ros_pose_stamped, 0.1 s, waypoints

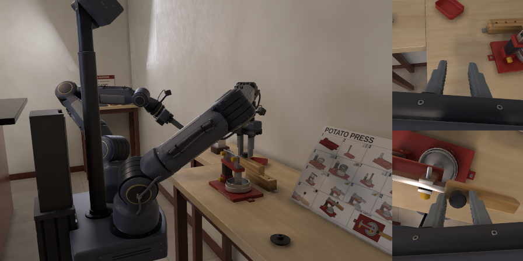R 493 -86 174, 1 0 -100, 34 -94 0, 33. L 384 267 217, 75 -16 -64, -21 -98 0, 31. Base. Camera -160 -1110 500, 40 90 -20, 91 -41 -2
right_pose: {position: {x: 0.4930, y: -0.0864, z: 0.1739}, orientation: {x: -0.985, y: -0.171, z: -0.004, w: 0.001}}
right_gripper: {position: 0.0332}
left_pose: {position: {x: 0.3841, y: 0.2670, z: 0.2174}, orientation: {x: 0.901, y: -0.093, z: 0.421, w: 0.045}}
left_gripper: {position: 0.0314}
base: {forward: 0.0000, left: 0.0000, turn_left: 0.000}

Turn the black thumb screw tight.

right_pose: {position: {x: 0.4929, y: -0.0858, z: 0.1737}, orientation: {x: -0.986, y: -0.169, z: -0.004, w: 0.001}}
right_gripper: {position: 0.0002}
left_pose: {position: {x: 0.3842, y: 0.2662, z: 0.2177}, orientation: {x: 0.900, y: -0.090, z: 0.424, w: 0.044}}
